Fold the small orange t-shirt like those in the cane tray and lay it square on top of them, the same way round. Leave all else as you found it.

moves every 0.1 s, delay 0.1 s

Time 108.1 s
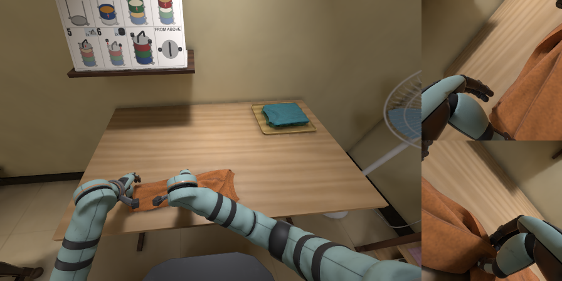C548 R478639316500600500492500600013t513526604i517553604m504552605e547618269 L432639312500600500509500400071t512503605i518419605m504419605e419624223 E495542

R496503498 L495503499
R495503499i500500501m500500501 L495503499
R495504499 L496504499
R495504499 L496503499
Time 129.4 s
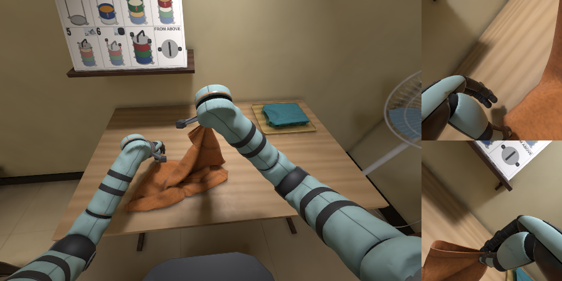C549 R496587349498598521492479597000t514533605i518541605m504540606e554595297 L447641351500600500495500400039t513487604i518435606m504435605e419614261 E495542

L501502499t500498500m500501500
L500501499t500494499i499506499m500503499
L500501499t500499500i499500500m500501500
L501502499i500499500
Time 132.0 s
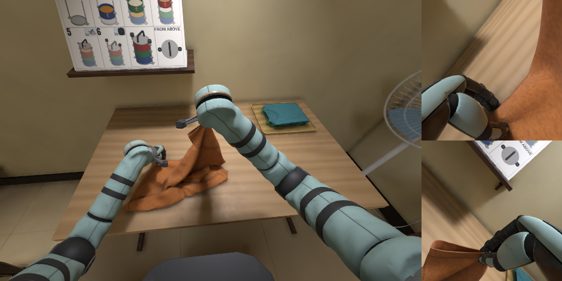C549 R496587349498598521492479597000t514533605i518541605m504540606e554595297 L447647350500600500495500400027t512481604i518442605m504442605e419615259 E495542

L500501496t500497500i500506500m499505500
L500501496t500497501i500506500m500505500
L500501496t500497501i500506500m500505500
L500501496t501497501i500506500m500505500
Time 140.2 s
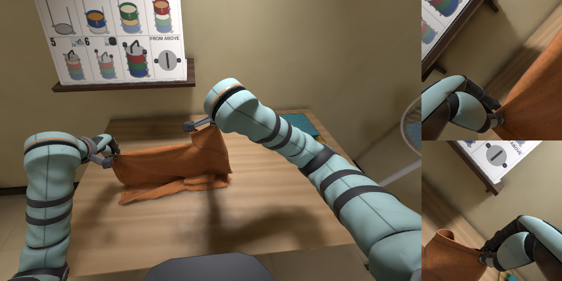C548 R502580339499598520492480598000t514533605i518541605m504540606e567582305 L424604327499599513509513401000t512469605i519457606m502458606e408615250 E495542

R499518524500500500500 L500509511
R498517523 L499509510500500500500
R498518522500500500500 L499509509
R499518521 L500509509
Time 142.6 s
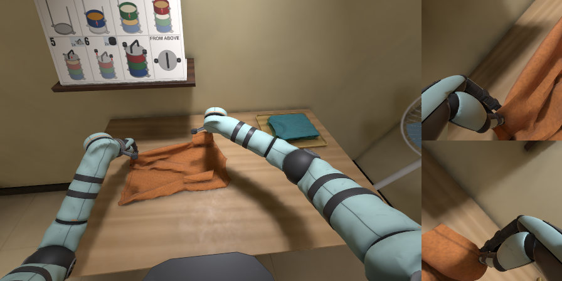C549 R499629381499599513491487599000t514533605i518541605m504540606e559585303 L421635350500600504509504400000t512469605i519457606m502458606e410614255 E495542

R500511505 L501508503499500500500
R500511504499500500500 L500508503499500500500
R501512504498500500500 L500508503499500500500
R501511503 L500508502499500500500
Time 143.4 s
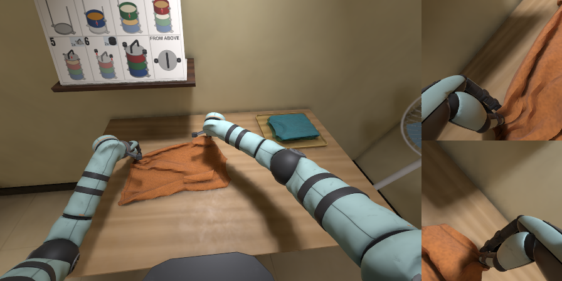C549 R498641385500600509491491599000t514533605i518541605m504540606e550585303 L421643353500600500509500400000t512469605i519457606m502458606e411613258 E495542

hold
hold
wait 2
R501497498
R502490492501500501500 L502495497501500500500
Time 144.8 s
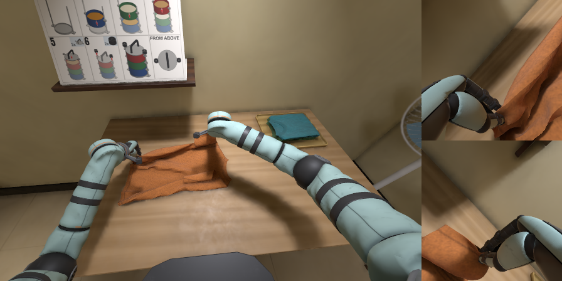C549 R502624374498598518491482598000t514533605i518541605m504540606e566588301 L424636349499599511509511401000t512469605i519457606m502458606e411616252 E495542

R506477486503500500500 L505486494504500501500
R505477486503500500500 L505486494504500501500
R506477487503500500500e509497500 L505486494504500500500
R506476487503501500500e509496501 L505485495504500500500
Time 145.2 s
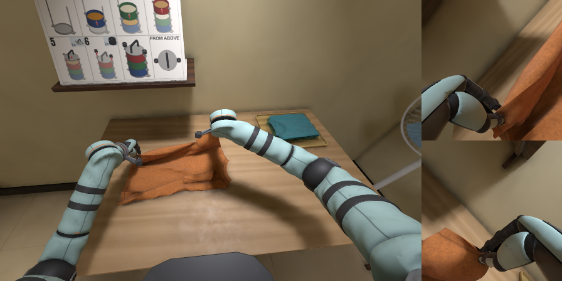C549 R504614368498597523491477597000t514533605i518541605m504540606e572589300 L426630347498599517509517402000t512469605i519457606m502458606e412617250 E495542

R506476487503500500500 L506485495504500501500
R506477488503500500500 L506485495504500501500
R507476488504500500500 L506484495504500500500
R506476488504500500500 L506483495504500500500
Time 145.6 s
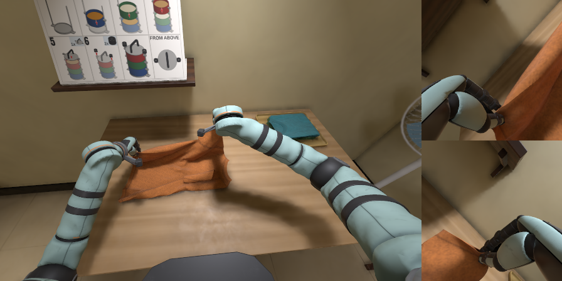C549 R507604363498596528492472596000t514533605i518541605m504540606e576588299 L429624345498597523509523403000t512469605i519457606m502458606e412618248 E495542

R507476488504500501500 L507482495505500500500
R508477489504500501500 L507482496505500500500
R508476489504500500500 L507482496505501501500
R508476489505500500500e506494501 L507481496505501501500
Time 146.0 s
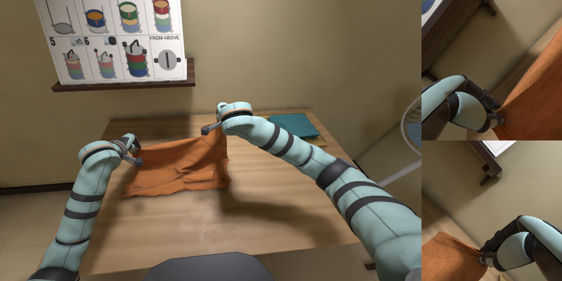C549 R510594358497594534492466594000t514533605i518541605m504540606e579588299 L431617344498596529509530405000t512469605i519457606m502458606e413618248 E495542

R508476489505500500500e507494501 L507481495504500500500t503478491
R508476489504500500500e505495501 L508480495504500500500
R509476490504501500500e504495501 L508479496505500501500
R509475490504501500500 L508478497505500501500
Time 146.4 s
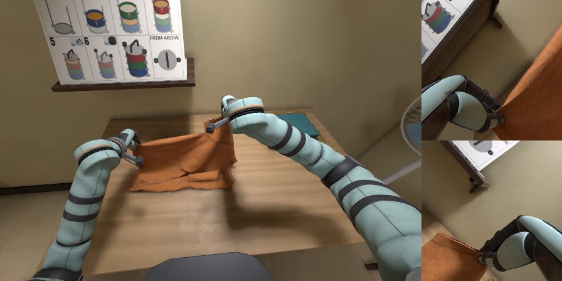C549 R513584354496592540492460591000t514533605i518541605m504540606e582586299 L435609342497593536508536407000t512469605i519457606m502458606e415619248 E495542

R509475490504500500500 L509478496505500500500
R509476491504500500500 L509478496504500500500
R509476491504500501500 L509478497504500500500
R510475491505500501500 L509477497505500501500
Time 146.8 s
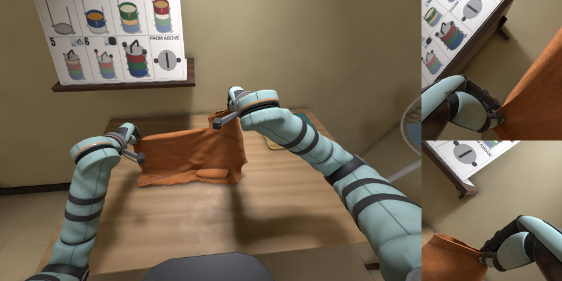C549 R517574351496589546492454589000t514532605i518541605m504540606e584584299 L438600341497591542508542410000t512469605i519457606m502458606e417619251 E495542

R510475491505500500500 L509476496505500501500
R510475491504500500500e506490502 L509475497505500500500
R509476492504500500500 L509477497504500500500
R506485495 L505485498
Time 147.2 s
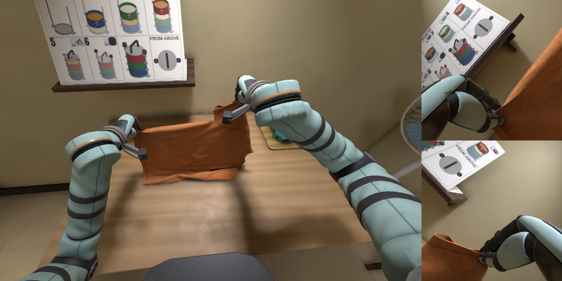C548 R521563347495586551493448585000t514532605i518541605m504540606e586581300 L442590341496587549508549413000t512469605i519457606m502458606e421618256 E495542

L502494499501500500500
R500498499
hold
hold
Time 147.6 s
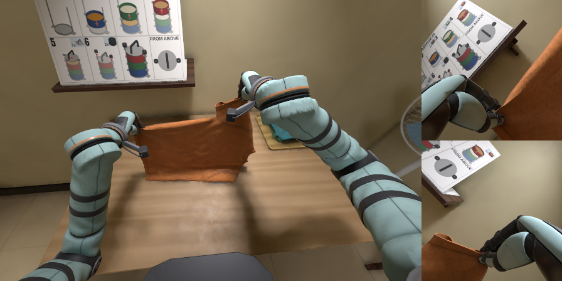C548 R522561347496585553493447585000t514532605i518541605m504540606e587580300 L443587341496587550507550414000t512469605i519457606m502458606e422617257 E495542

hold
R500498498
R500495498 L500495498
R500489498501500500500e494499497 L500489498e508493499
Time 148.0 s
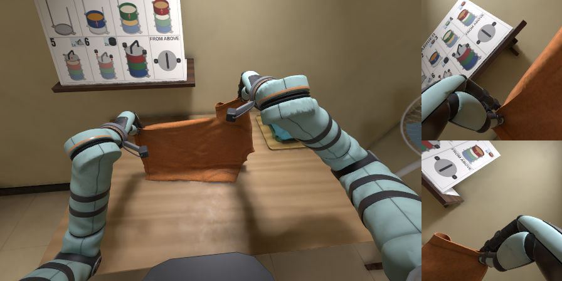C548 R522561347496585553493447585000t514532605i518541605m504540606e586580300 L443587340496587550507550414000t512469605i519457606m502458606e422617257 E495542

R500482498e491496493 L500483499501500500500e512486496
R500477497e491490492 L500477498e512480495
R500475497e490487493 L500475497e513478498
R500473498e489486494 L500473498e513477500
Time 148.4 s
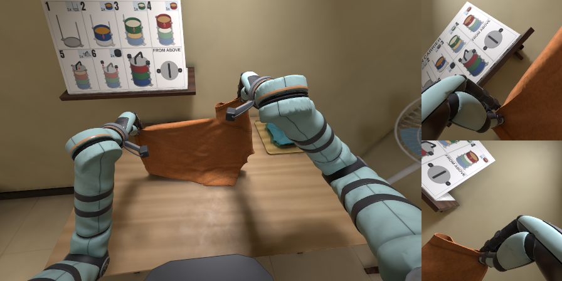C547 R522560350495584553493447584000t514532605i518541605m504540606e583585302 L443586343496586550507551414000t512469605i519457606m502458606e427619260 E495542

R500476499e492485494 L500476500e509477499
R500479500e495484493 L499479500e506478497
R500480500e496484493 L500480499e505479496
R500478499e495484494 L500478499e505478497
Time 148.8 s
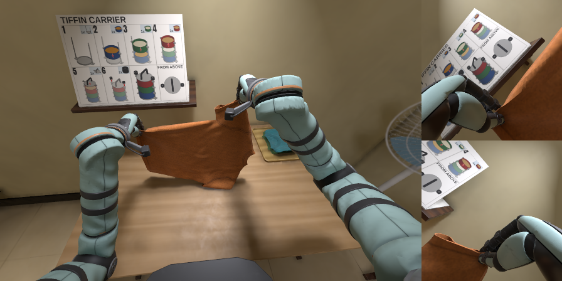C545 R522560354496585553493447584000t514532605i518541605m504540606e578588303 L442587347496586550508550414000t512469605i519457606m502458606e431620263 E495542

R500478498e495484494 L500478499e505478498
R500480498e496484494 L500480499e504479497
R500480499e495485495 L500480499e504479497
R500479499e494485495 L500479499e505479498
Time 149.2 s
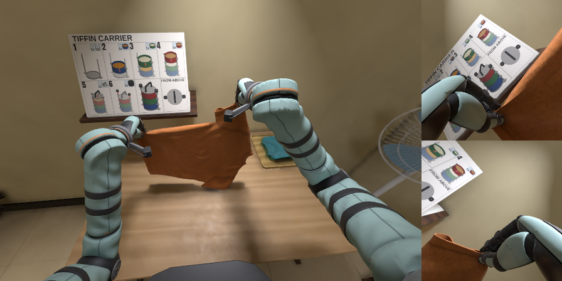C544 R521561357495585553493447584000t514532605i518541605m504540606e576591303 L442587350496586550507550414000t512469605i519457606m502458606e433620265 E495542

R500481499e495485495 L500481499e504479497
R500480499e493485495 L500480499e505479498
R500479499e492485495 L500480499e505479498
R499480499e493486495 L500480499e505479497
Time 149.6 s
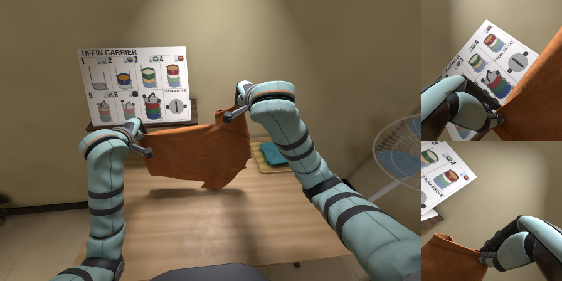C543 R521562359496585553493447584000t514532605i518541605m504540606e573594303 L442588353496586550508550414000t512469605i519457606m502458606e435620266 E495542

R499480499e490487494 L500480499e506479498
R500480499e487488494 L500479499e508479499
R500482499e487490493 L500482499e508481497
R500487498e489493491 L500487499500500500500e506483495
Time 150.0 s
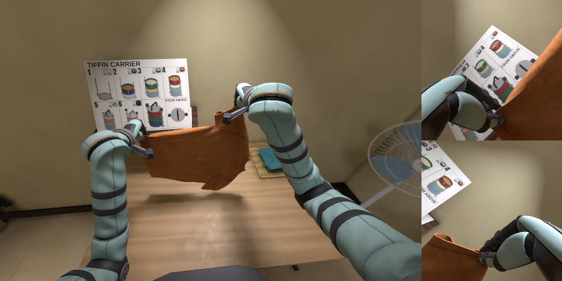C543 R521563360495585553493447584000t514532605i518541605m504540606e568597302 L442589354496586550507550414000t512469605i519457606m502458606e438621266 E495542

R500493498e487500492 L500493498e507490496
Re489503496 Le505497499
R500499499
hold
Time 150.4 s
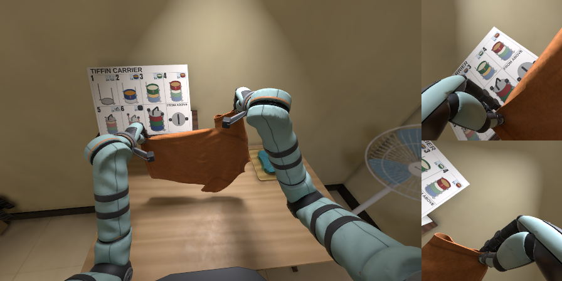C542 R521565361495585553493447584000t514532605i518541605m504540606e563601299 L442592354496587550508550414000t512469605i519457606m502458606e441620265 E495542

hold
hold
hold
hold
R500497498 L500497499
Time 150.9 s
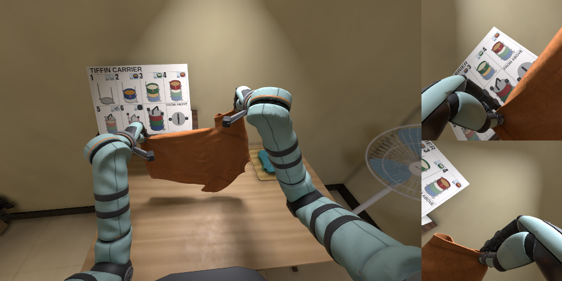C542 R521565361496585553493447584000t514532605i518541605m504540606e563601299 L442591354496586550507550414000t512469605i519457606m502458606e441620265 E495542

Re496501503 L500497499e502502506
Re493503505 Le503504508
R500498499e492504507 Le504506510
Re491504508 Le504506512
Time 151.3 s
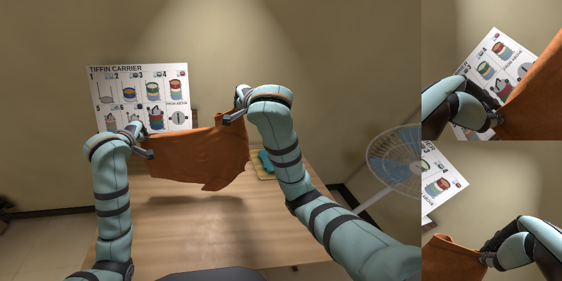C542 R521563361496585553493447584000t514532605i518541605m504540606e561600300 L442589354496587550507550414000t512469605i519457606m502458606e441620266 E495542

Re490505509 Le505507514
Re488505510 L500496498e506508516
R500496498500500500500e487505511 Le507508517
Re486505511 Le507508518
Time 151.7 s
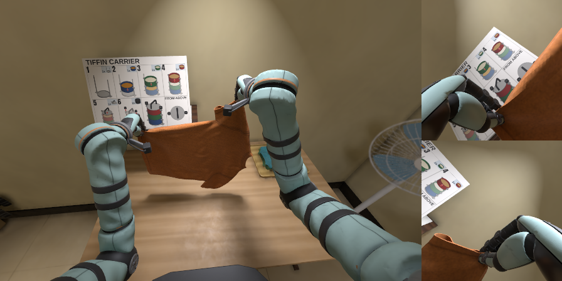C543 R521557360496585553493447584000t514532605i518541605m504540606e557596303 L442583353496587550507550414000t512469605i519457606m502458606e444617271 E495542

Re485506511 Le508508519
Re484506511 Le508508520
Re484505511 Le509507520
Re484505511 Le509506520
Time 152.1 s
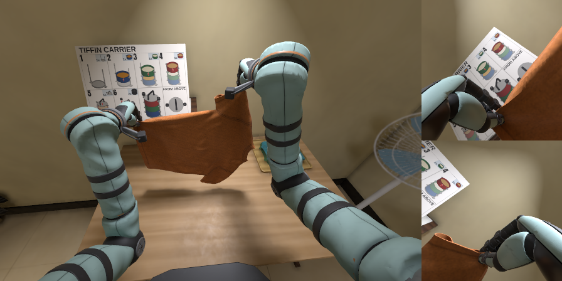C543 R521547358495585553493447585000t514532605i518541605m504540606e551590306 L442573352496587550507550414000t512469605i519457606m502458606e447611276 E495542

Re484504510 Le509505520
Re484504510 Le509505519
Re484503509 Le509504519
Re484503509 Le509504519
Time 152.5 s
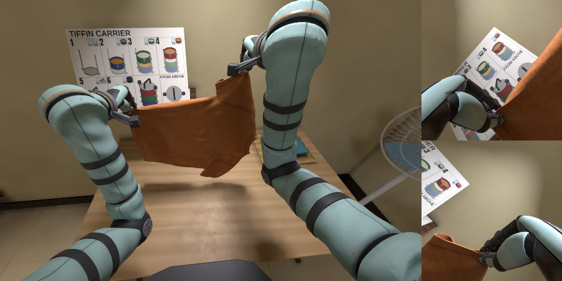C545 R521537356495585553493447585000t514532605i518541605m504540606e543582307 L442563349496587550507550414000t512469605i519457606m502458606e452604282 E495542

Re485503508 Le509503517
Re488502507 L500498499e508502515
R500498498e491502505 Le506501512
Re492502504 L500499498e504502510
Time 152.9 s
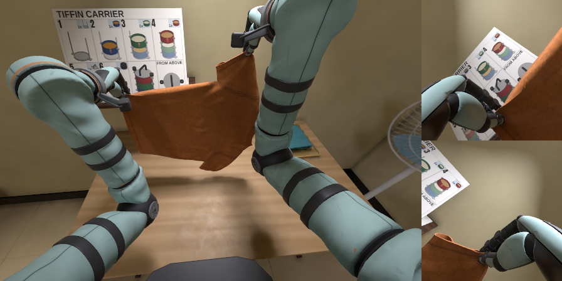C546 R522528352495585553493447585000t514532605i518541605m504540606e536574307 L442554346496587550507550414000t512469605i519457606m502458606e457596286 E495542

R500499498e494502504 Le503502508
Re497502503
L500499499
hold
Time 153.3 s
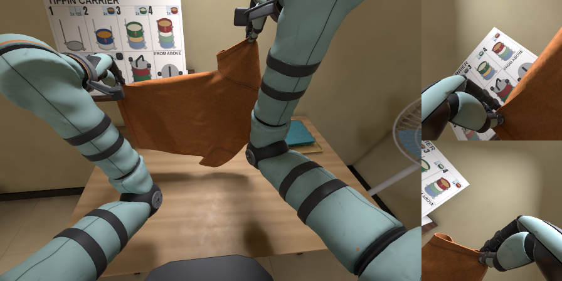C547 R522522350495585553493447584000t514532605i518541605m504540606e532569307 L443549344496586550507550414000t512469605i519457606m502458606e460591288 E495542

hold
R501500498
hold
hold
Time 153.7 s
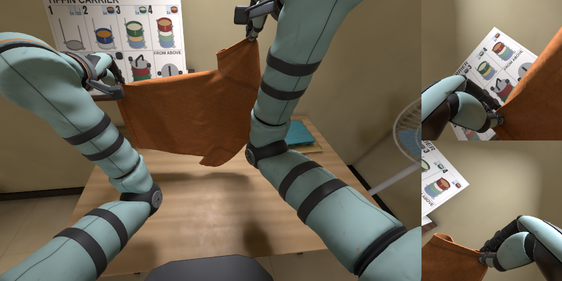C547 R522522350496585553493447584000t514532605i518541605m504540606e532569307 L443549344496586550507550414000t512469605i519457606m502458606e459591288 E495542

hold
B499500500
B493500500
B481499500
B468499500
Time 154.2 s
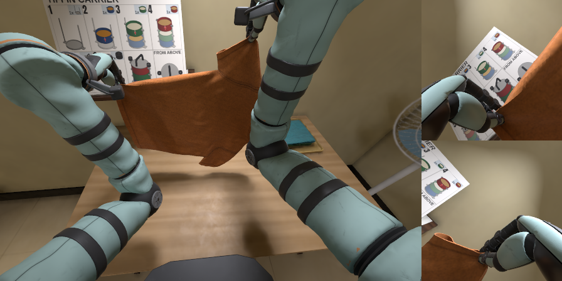C547 R522523350496585553493447585000t514532605i518541605m504540606e532569305 L443549343496587550507550414000t512469605i519457606m502458606e460591287 E495542

B456498500
B447498500
B441498500
B438498500
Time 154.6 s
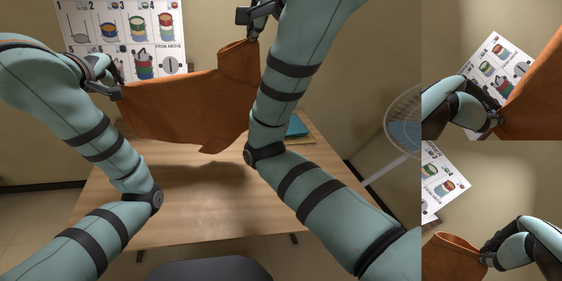C547 R522522349495585553493447584000t514532605i518541605m504540606e531569305 L443549342496586550508550414000t512469605i519457606m502458606e460591287 E495542

B438497500
B441497500
B445498500
B453498500
